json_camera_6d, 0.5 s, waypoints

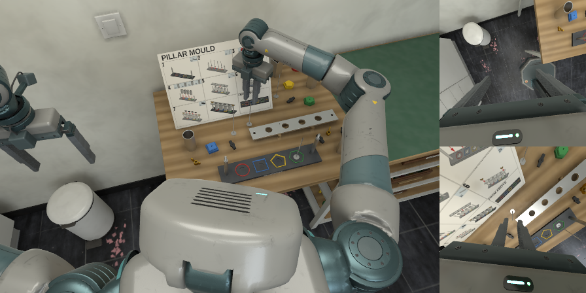R 114 -178 1000, 6 55 83, 80 47 -37, 26. L -391 37 681, 5 55 83, 99 -14 3, 128. Base. Camera 897, -5 -55 -83
{"right": {"position": [0.114, -0.178, 1.000], "rotation": [0.601, -0.685, 0.412, 0.797, 0.475, -0.373], "gripper": 0.026}, "left": {"position": [-0.391, 0.037, 0.681], "rotation": [-0.135, -0.820, 0.556, 0.990, -0.140, 0.034], "gripper": 0.128}, "base": [0.000, 0.000, 0.000]}

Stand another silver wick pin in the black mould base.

{"right": {"position": [0.115, -0.159, 1.029], "rotation": [0.601, -0.681, 0.418, 0.797, 0.477, -0.369], "gripper": 0.026}, "left": {"position": [-0.391, 0.037, 0.681], "rotation": [-0.135, -0.821, 0.555, 0.990, -0.140, 0.035], "gripper": 0.128}, "base": [0.000, 0.000, 0.000]}
